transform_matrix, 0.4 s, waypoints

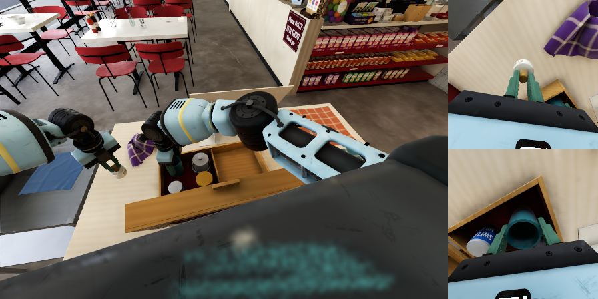R 511 63 68, -1 1 -100, 96 -29 -1, 59. L 530 265 119, 1 1 -100, 56 -83 0, 17. Base. Head -17 52. Camera 105 -22 621, 59 -18 -78, -30 -96 0
right matrix: 0.291 0.957 -0.010 0.511 0.957 -0.291 0.007 0.063 0.004 -0.011 -1.000 0.068; gripper: 0.059
left matrix: 0.826 0.564 0.010 0.530 0.564 -0.826 0.006 0.265 0.012 0.001 -1.000 0.119; gripper: 0.017
base: 0.000 0.000 0.000
head: -0.301 0.900

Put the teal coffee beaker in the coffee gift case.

right matrix: 0.290 0.957 -0.009 0.511 0.957 -0.290 0.007 0.064 0.004 -0.011 -1.000 0.056; gripper: 0.049
left matrix: 0.826 0.564 0.011 0.530 0.564 -0.826 0.006 0.265 0.012 0.001 -1.000 0.119; gripper: 0.000
base: 0.000 0.000 0.001
head: -0.302 0.899
